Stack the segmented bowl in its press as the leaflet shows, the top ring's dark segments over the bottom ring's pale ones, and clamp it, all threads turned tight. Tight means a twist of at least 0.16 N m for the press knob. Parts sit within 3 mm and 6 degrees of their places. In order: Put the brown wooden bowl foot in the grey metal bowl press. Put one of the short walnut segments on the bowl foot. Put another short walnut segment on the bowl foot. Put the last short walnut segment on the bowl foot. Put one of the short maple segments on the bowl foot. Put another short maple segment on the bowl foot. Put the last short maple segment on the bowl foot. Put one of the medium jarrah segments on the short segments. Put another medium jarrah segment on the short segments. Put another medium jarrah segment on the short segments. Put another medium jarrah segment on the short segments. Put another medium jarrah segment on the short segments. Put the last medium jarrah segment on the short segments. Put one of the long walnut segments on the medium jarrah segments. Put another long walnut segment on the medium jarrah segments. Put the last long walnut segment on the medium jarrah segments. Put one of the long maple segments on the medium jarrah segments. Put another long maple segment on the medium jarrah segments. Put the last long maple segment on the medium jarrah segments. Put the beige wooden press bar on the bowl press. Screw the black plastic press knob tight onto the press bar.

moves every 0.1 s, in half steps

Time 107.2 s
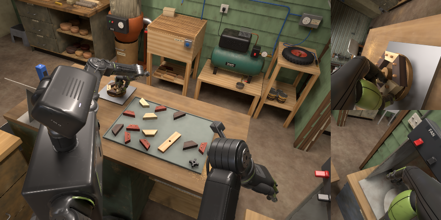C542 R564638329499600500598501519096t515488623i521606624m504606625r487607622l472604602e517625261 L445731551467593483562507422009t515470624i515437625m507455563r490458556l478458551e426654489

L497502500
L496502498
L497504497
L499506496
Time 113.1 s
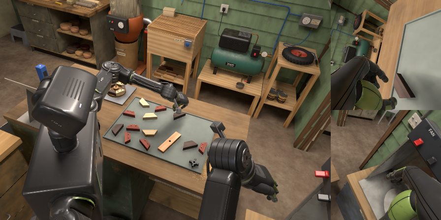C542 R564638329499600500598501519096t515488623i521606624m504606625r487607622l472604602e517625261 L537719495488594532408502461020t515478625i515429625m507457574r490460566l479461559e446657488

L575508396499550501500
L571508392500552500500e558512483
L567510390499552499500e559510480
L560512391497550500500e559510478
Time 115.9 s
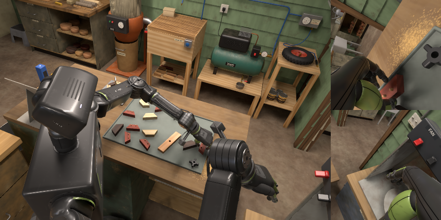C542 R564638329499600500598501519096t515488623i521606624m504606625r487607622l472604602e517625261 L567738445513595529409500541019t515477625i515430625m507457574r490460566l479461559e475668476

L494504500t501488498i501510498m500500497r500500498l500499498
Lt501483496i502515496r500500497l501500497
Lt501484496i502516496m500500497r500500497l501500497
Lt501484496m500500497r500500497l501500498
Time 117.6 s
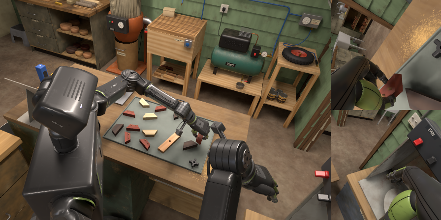C542 R564638329499600500598501519096t515488623i521606624m504606625r487607622l472604602e517625261 L560724454511595530406500534014t515473624i515433625m507455563r490458556l478458551e467662481

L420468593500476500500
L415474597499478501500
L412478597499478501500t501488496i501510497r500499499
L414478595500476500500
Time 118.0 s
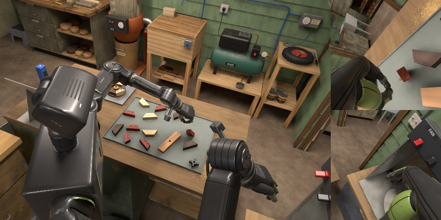C542 R564638329499600500598501519096t515488623i521606624m504606625r487607622l472604602e517625261 L544719473507595531402501520000t516459621i517447621m507455562r490458556l478458551e446657489

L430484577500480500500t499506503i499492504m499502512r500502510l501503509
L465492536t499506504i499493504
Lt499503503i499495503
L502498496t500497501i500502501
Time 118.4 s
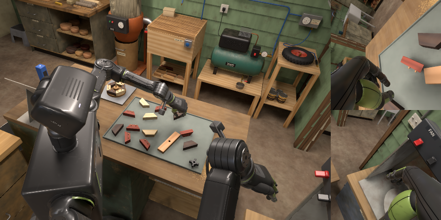C542 R564638329499600500598501519096t515488623i521606624m504606625r487607622l472604602e517625261 L534718483504595531401501511001t515464624i516440625m506457574r490460566l479461559e436655490

Lt500495500i500504500
Lt500495500i500505500
Lt500496500i500505500
L499496499500496500500t500511500i499492500
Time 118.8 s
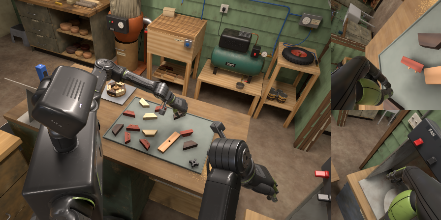C542 R564638329499600500598501519096t515488623i521606624m504606625r487607622l472604602e517625261 L535718483504595532401500511000t515459625i516445626m506457574r490460566l479461560e436655490

L501498501496482501500t500519500i499484500
L507498502493466501500
R500500497 L510498502490452501500
L510498502487442501500
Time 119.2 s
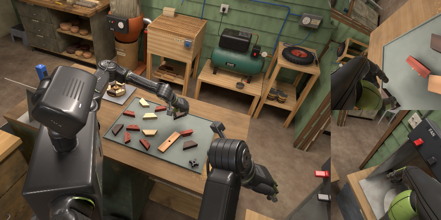C542 R564638329499600500598501519096t515488623i521606624m504606625r487607622l472604602e517625261 L536718484495597525402499482019t515477625i515429626m506457574r490460566l479461560e441656489

L510500499484432501500
L510500493484426498500
L510500488485424495500
L510500485486424494500e556506486
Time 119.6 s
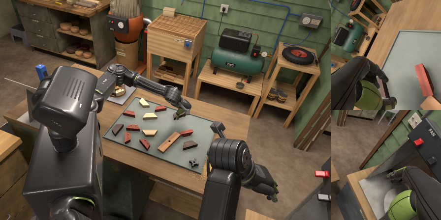C542 R564638329499600500598501519096t515488623i521606624m504606625r487607622l472604602e517625261 L538719482488599507425496434019t515478625i515429626m506457574r490460566l479461560e451659487

L510502482487424493500
L515502478488424490500
L515506475489424488500
L513508473490424487500
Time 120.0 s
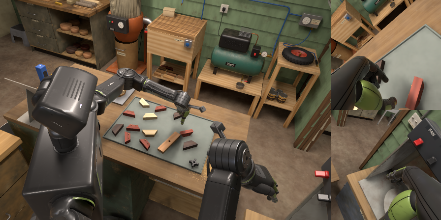C542 R564638329499600500598501519096t515488623i521606624m504606625r487607622l472604602e517625261 L542720477496600493473492404019t515478625i515429626m506457574r490460566l479461560e463661483

L513510473492426486500
L513514473495430486500
L512516478499438487500e545516472
L510520482499450490500
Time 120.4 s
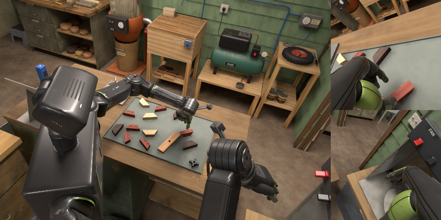C542 R564638329499600500598501519096t515488623i521606624m504606625r487607622l472604602e517625261 L546724472510599491521489403019t515478625i515429626m506457574r490460566l479461560e473666478

L506530489499470493500
L500532494500486497500
L497518497
hold
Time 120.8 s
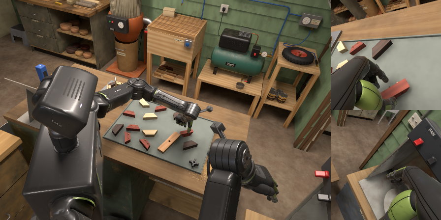C542 R564638329499600500598501519096t515488623i521606624m504606625r487607622l472604602e517625261 L546729471513599492531488406019t515478625i515429626m506457574r490460566l479461560e475669475

hold
hold
hold
L500514500499498499500
L501532499
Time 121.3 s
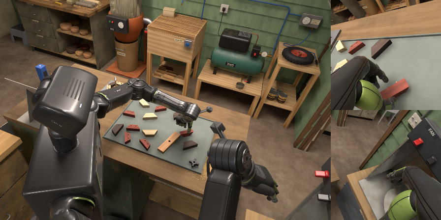C542 R564638329499600500598501519096t515488623i521606624m504606625r487607622l472604602e517625261 L547732471514599491531487406019t515478625i515429626m506457574r490460566l479461560e475670475

L501538499
L499534499
L497518500
L497504500
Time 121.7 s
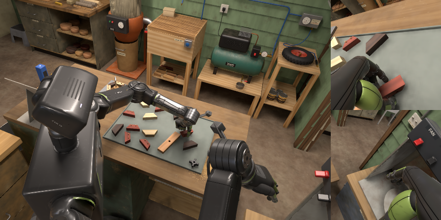C542 R564638329499600500598501519096t515488623i521606624m504606625r487607622l472604602e517625261 L547738471514599491531487406019t515478625i515429626m506457574r490460566l479461560e476673474

hold
Lt500494500i500507500
hold
Lt500494500
Lt500496499i500505499
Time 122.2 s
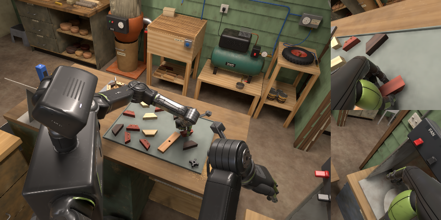C542 R564638329499600500598501519096t515488623i521606624m504606625r487607622l472604602e517625261 L547738471514599491531487406011t515472625i515435626m506457574r490460566l479461560e476673474

Lt500491498i501510497m500500498r500500498l500500498
Lt501485496i502516495m500500497r500500497
Lt502483495i503517494m500500497r500500497l501500497
Lm500500497r500500497
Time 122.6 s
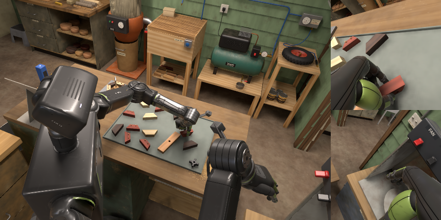C542 R564638329499600500598501519096t515488623i521606624m504606625r487607622l472604602e517625261 L547738471514599491531487406007t515470624i516438625m506457571r490460563l479461557e476673474

Lm500500497r500500497l501499497
Li502517494m500500497r500500497
Lm500500497r500500497l500500498
Lm500500497r500499497l500500498
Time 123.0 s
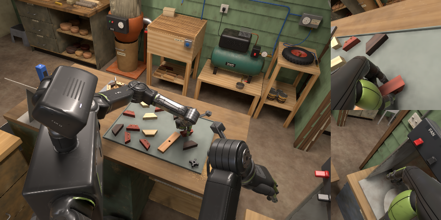C542 R564638329499600500598501519096t515488623i521606624m504606625r487607622l472604602e517625261 L547738471514599491531487406007t515470624i515438625m506456567r490460559l479460554e476673474

L500490500504500502500
L501482501510502502500m500500497r500499498l500499498
L504480504517506503500
L507486507522510506500
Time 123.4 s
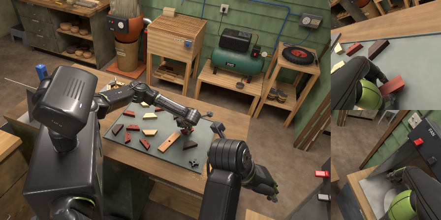C542 R564638329499600500598501519096t515488623i521606624m504606625r487607622l472604602e517625261 L548735472511599500529497404007t515470624i515438625m506456564r490459557l479459552e477672473

L511492512531514509500m500499498r499499499l500499499
L512494516539516510500e530498477
L512496516545518510500e533498474
L514498517546518508500
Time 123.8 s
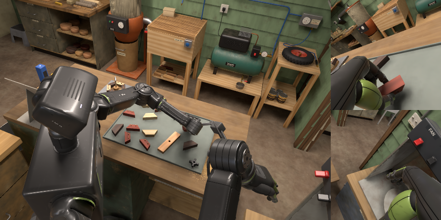C542 R564638329499600500598501519096t515488623i521606624m504606625r487607622l472604602e517625261 L551734477506596528516527405008t515470624i515438625m506455562r490458556l478458551e483671469

L512502516544518505500
L509504516540516504500
L507506513534512501500
L505508511527510499500
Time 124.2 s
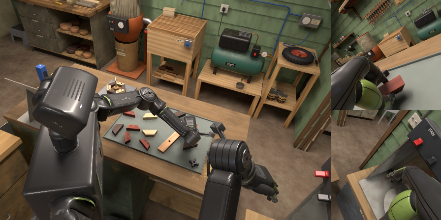C542 R564638329499600500598501519096t515488623i521606624m504606625r487607622l472604602e517625261 L553735481508585553505552415008t515470624i515438625m506455562r490458556l478458551e487674464

L503510506517508500500
L500510503508504500500t501487496i502512496r500499500
L500506500t500496499i500504499
L499502501503500500500t500501500i500499500r500501500
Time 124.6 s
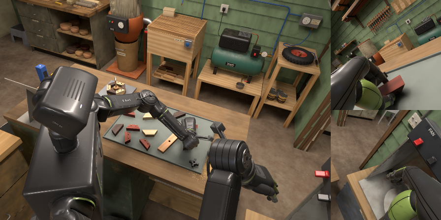C542 R564638329499600500598501519096t515488623i521606624m504606625r487607622l472604602e517625261 L554737482509581557503558418009t515470624i515437625m506455562r490457556l478458551e488677462

Lt500502500i500498500r500501500
L497498500500500500500
hold
Lt500502500i500498500
L497496494
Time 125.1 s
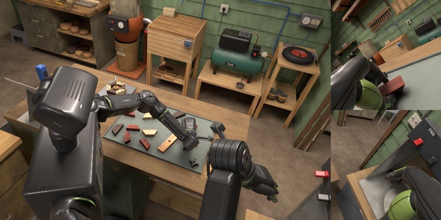C542 R564638329499600500598501519096t515488623i521606624m504606625r487607622l472604602e517625261 L554737482509581558502558419012t515473624i515435625m506455562r490458556l478458551e488677462

L497496489i500498500m500500502r500500502l500501501
L499496487t500501500i500498500m500501506r500500504l500501504
L499498487l500501503
L498496486m500501504r500500503l500500503
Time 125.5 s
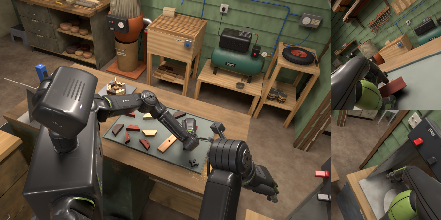C542 R564638329499600500598501519096t515488623i521606624m504606625r487607622l472604602e517625261 L554737480509581558502558419014t515474624i515432625m506456566r490459559l478459554e489677461

L496496487t500505500i500495500m500500502
L497492489494500500500m500500502r500500502l500500502
L497490491489500500500t500504500m500501503r500500502e498488507
L499486499483500500500t500502500m500500504r500500502l500500502e497478514
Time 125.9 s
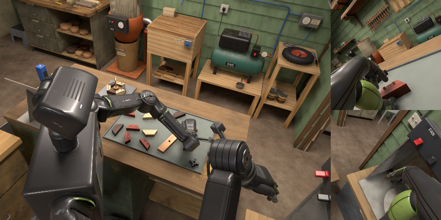C542 R564638329499600500598501519096t515488623i521606624m504606625r487607622l472604602e517625261 L554736477509583556502556417021t515478624i515428625m506457570r490459562l478460556e489676462

L497486503479500498500m500499504r500500502e490478521
L496482507472502496500r500500502e472480535
L493480510463504493500l501500501e462478544
L490480515459506489500r500501501e453474550
